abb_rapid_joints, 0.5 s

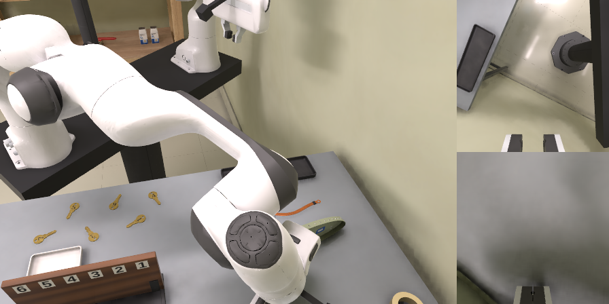R joints 2 71 -7 44 30 62 -14, 876 -312 822, 10 35 -93, 3 -94 -34, 1. L joints 15 -7 22 124 9 60 -68, 466 34 1088, -2 -10 -99, -98 17 0, 20. Camera 966 -609 1435, -46 58 -67, 78 63 0
T_ROB_R: MoveAbsJ [2.4,71.1,-6.7,43.6,30.2,62.4,-13.6], vmax, fine, tool0;
T_ROB_R: g_MoveTo 0.8;
T_ROB_L: MoveAbsJ [14.7,-7.3,21.7,124.5,9.5,59.9,-68.3], vmax, fine, tool0;
T_ROB_L: g_MoveTo 19.8;

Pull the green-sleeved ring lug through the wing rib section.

T_ROB_R: MoveAbsJ [2.4,71.0,-6.7,43.7,30.1,62.4,-13.5], vmax, fine, tool0;
T_ROB_R: g_MoveTo 16.4;
